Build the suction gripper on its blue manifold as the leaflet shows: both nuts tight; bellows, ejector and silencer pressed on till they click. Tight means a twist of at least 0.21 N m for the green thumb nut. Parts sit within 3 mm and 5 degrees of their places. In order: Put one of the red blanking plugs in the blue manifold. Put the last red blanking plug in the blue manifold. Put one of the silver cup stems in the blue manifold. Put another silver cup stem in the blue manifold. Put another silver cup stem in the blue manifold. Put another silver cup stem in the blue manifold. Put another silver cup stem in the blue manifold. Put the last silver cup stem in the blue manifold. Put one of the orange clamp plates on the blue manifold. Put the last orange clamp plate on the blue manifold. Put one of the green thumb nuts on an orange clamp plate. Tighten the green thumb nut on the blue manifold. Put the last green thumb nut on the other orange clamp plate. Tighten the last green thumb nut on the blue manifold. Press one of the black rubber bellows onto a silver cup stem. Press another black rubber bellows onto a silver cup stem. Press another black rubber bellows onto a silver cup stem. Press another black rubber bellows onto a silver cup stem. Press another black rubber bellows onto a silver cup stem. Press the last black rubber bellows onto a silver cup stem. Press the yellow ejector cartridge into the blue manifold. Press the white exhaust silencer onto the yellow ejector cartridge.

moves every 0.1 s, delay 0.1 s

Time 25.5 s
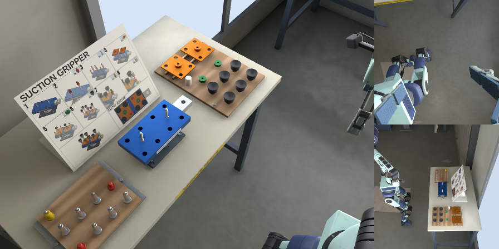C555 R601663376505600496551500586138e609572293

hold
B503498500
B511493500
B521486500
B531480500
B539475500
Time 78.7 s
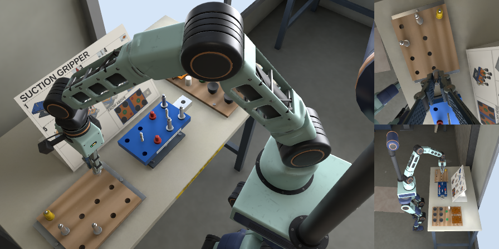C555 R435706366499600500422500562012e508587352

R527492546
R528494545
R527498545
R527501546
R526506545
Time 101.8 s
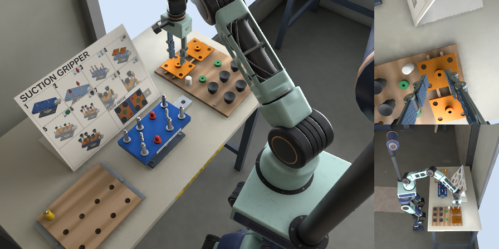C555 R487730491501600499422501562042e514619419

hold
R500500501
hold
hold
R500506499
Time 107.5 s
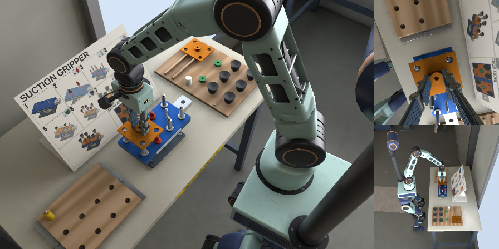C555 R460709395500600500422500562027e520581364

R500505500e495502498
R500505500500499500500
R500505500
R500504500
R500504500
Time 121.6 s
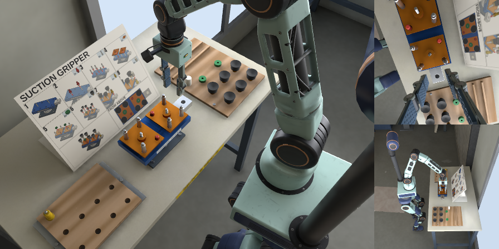C555 R487701431500600500422500563042e530578375

R524516543
R523518541e491514527
R522521540e492516528
R522523539e494518530
R521526538
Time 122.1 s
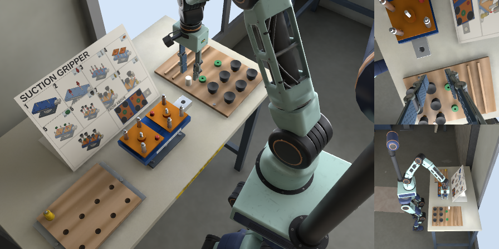C555 R501711457500600499422501562042e525588394

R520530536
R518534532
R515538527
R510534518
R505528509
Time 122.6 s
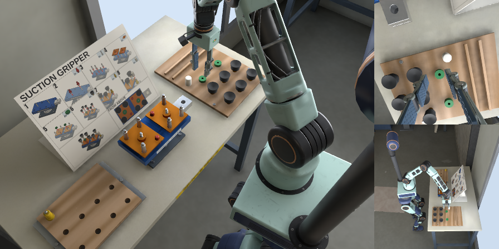C555 R510728473500600499422501562042e524599409

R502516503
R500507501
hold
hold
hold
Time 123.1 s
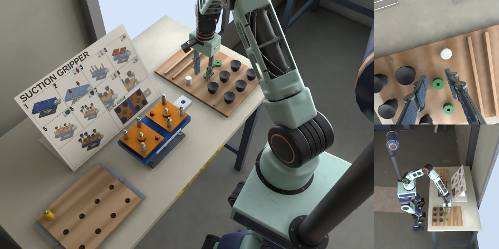C555 R511736476500600500422500562042e524604414

hold
R501490500
R502481502500499500500
R506480505500496500500
R510486508500492500500e507495499
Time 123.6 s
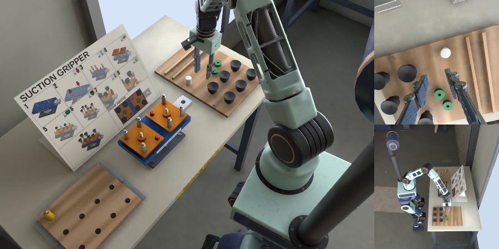C555 R512731476500600500421500561042e526601412

R511489511500487500500e508497502
R512491511500484500500e510499505
R513495511500483500500
R513497512500483500500
R513501512500483500500
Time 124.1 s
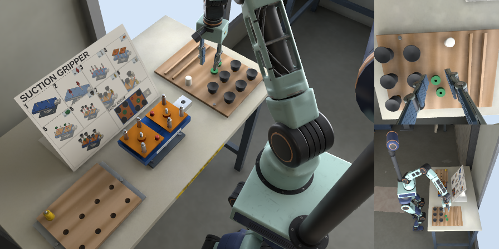C555 R517726482500600500409500541042e530600414

R512506511500484500500
R509513508500487500500
R505518506500491500500e512510513
R503520503e513510513
R502518501501499500500e510508510
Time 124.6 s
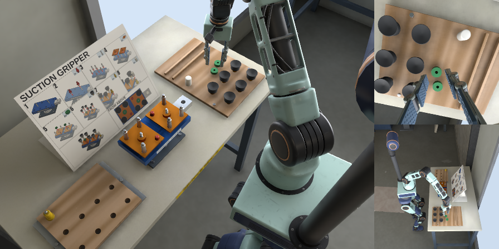C555 R523732487500600499401500515042e537605421

R500511499
hold
hold
hold
R499507501
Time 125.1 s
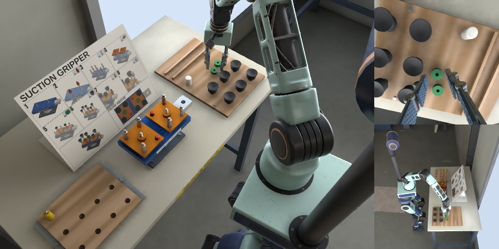C555 R523736487500600500401500515042e538606423

R499513501
R500514500
R500511500
R500506500
hold
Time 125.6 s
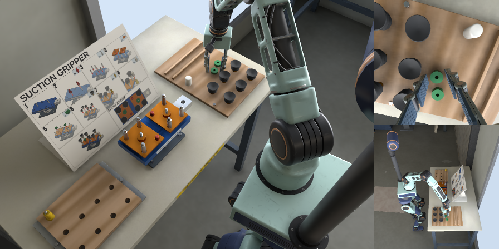C555 R523741487500600500401500515042e538609425

hold
R500500500500500500460
R500500500500500500460
R500500500500500500461
hold
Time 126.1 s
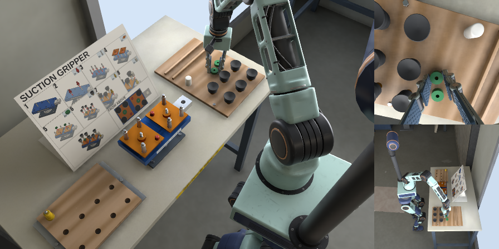C555 R523741487500600500401500515027e538609425

hold
hold
R500499500
R500493500
R500485500
R500472499
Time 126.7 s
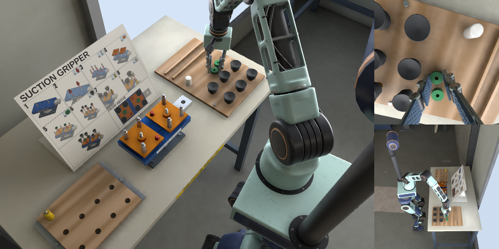C555 R523739487500600500401500515027e538608424

R499462498
R494458491499501500500
R488461482499502500500
R481467472500504500500
R476473465499506500500
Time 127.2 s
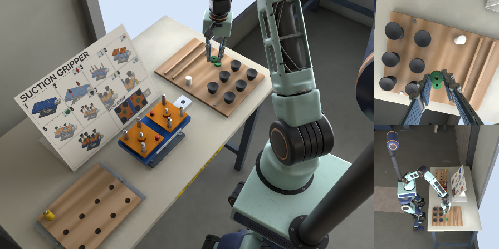C555 R521721483500600500401500517027e539597415

R473479462499507500500
R472482460499507500500
R473483459499507500500e491483469
R473483459499507500500
R472485459499507500500
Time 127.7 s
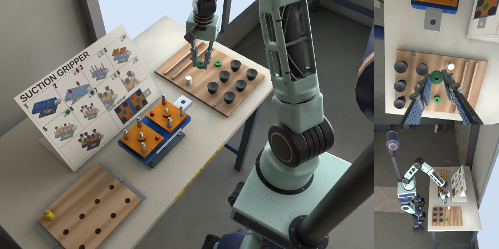C555 R505708460500600501405499530027e535584394

R472486460499507500500
R472487459499506500500
R471488459499506500500
R471489458499507500500
R471490459499507500500
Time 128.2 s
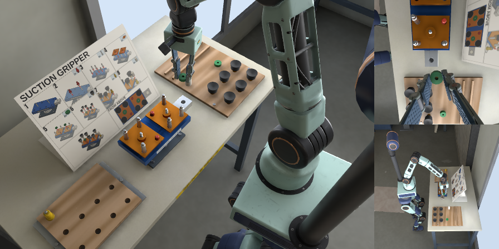C555 R491701439500600501409500541027e535579382

R471492458499507500500
R471494458499507500500
R470495458500506500500
R470497458500506500500
R471502458499507500500
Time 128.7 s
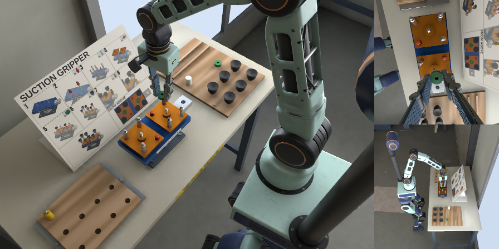C555 R475697416500600500415500552027e534576372

R472507459499507501500
R475518465499506501500
R481526473500504500500
R489527484500502500500
R496521495
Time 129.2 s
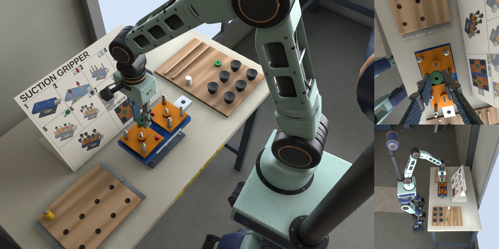C555 R461706395501600500421501562027e523580369

R500511500
R501503501
hold
hold
hold
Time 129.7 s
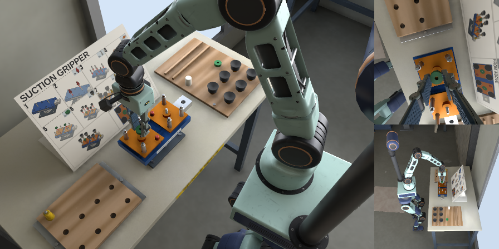C555 R461710395500600500422500562027e522580370

R499502500
R499504501
R499505501
R500505500
R500505500
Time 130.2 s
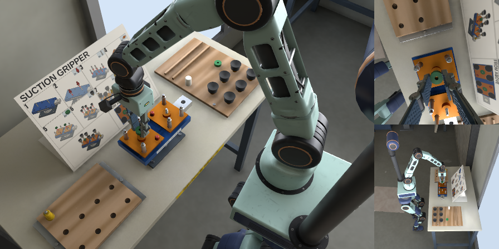C555 R460712395500600500422500562027e521581371

R500505500e496502498
R500505500
R500505500
R500505500
R500505500
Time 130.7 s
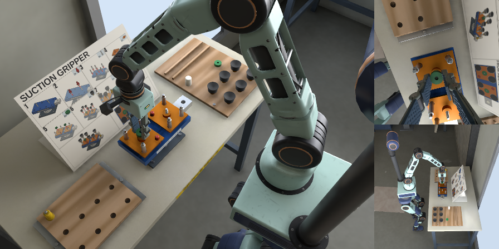C555 R460715395500600500422500562027e519582371

hold
hold
hold
R500500500500502500500
R500501500500506501500
R500502500500517501500
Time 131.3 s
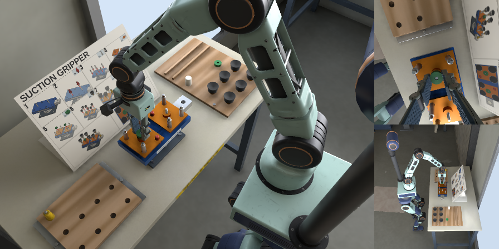C555 R460715395500600500424500565027e518582370

R500502500500533500500
R500502500500543500500
R500502500500546500500
R500502500500547500500
R500502500500548500500
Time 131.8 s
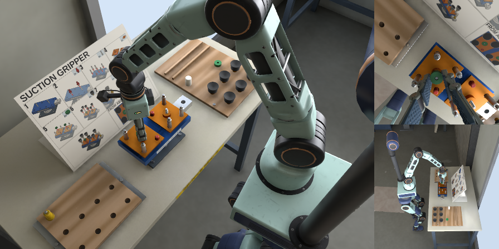C555 R460715395500600500480500598027e517583367

R500502500500547500500
R500502500500547500500
R500502500500547500500
R500502500500548500500
R500502500500547500500
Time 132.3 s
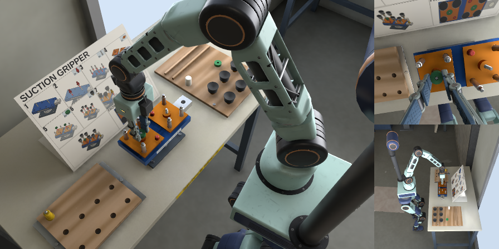C555 R460715395500600500569500572027e514583361

R500502500500547500500
R500502500500547500500
R500503500500547500500
R500503500500546500500
R500503500500546500500
